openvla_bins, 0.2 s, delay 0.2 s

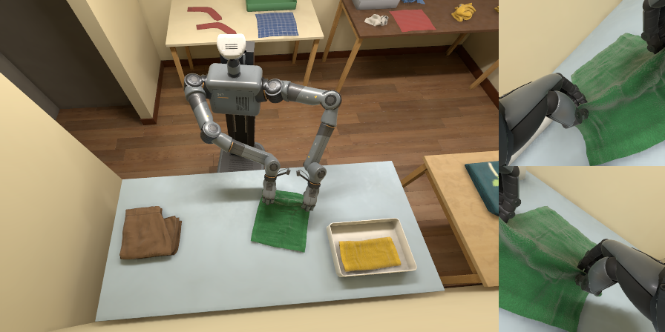R 118 184 1327, 2 52 86, -19 84 -51, 3, tips 18 41 121, 25 60 124, 6 60 123, -13 57 121. L 303 212 1311, -2 51 86, 17 -85 51, 2, tips 17 -41 122, 25 -60 124, 6 -59 124, -13 -56 121. Base. Camera 1329, 0 -47 -88

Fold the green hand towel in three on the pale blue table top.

122 117 100 120 125 128 1 128 128 128 128 128 128 128 128 128 128 128 128 124 116 100 119 126 127 0 128 128 128 128 128 128 128 128 128 128 128 128 128 128 128
